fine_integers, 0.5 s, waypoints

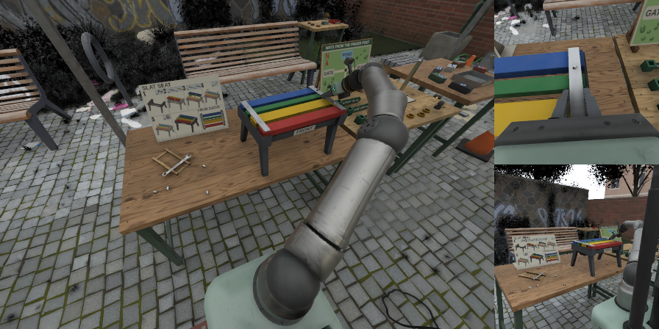R 619 -537 264, 72 2 -69, 2 -100 0, 26. Camera 5 121 679, 62 -25 -75, -37 -93 0
61924,-53719,26351,-28836,-324,-12243,2551

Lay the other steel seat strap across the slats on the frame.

61921,-53571,27453,-28845,-323,-12188,4051
